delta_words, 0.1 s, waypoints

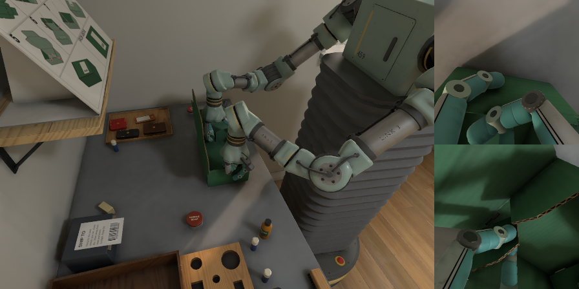R -6 651 764, -4 99 -11, 46 -8 -88, 72, tips 0 4 142, 96 56 128, -12 12 146. L 64 646 545, -4 99 -11, -56 -11 -82, 35, tips 0 -28 94, 10 -6 146, -32 -18 148. Base. Camera 696, 2 67 74, 100 -2 0

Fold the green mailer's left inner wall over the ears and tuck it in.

R down 4 tipleft 1 open 1t500515488i497501502m514484489 L down 11 away 3 tipnear 2 tipright 1 close 14t500508523i500500500m502501500 B500500499
